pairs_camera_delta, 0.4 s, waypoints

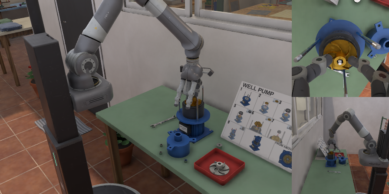R 233 -4 1462, 8 89 45, -57 41 -71, 33, tips 0 -29 176, 30 112 167, 0 27 177, -30 114 166. Camera 891, -8 -89 -45

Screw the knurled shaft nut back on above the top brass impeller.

position x=-1 y=-16 z=-8 grip=+1 thumb thumb_x=+0 thumb_y=-1 thumb_z=+0 index index_x=+0 index_y=+10 index_z=-8 middle middle_x=+0 middle_y=+1 middle_z=+0 ring ring_x=+0 ring_y=+6 ring_z=-5
